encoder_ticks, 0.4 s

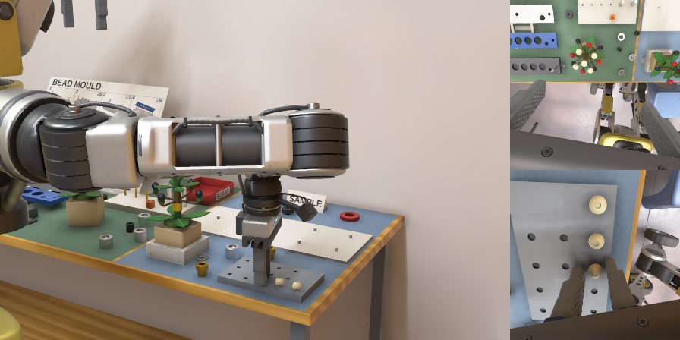R joints 95 51 -113 111 -94 71 121, 405 -219 22, 0 0 -100, -88 -48 0, 26. L joints 153 40 -124 76 132 -112 31, 400 280 442, 0 0 -100, 0 -100 0, 110. Torso joints 352. Base. Camera -400 -930 527, 71 65 -28, 67 -74 0
3124,2631,760,3307,974,2852,3423,26,3793,2501,640,2918,3546,770,2396,110,352,0,0,2048

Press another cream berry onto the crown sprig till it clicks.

3124,2631,760,3307,974,2852,3423,11,3793,2501,640,2918,3546,770,2396,110,352,0,0,2048
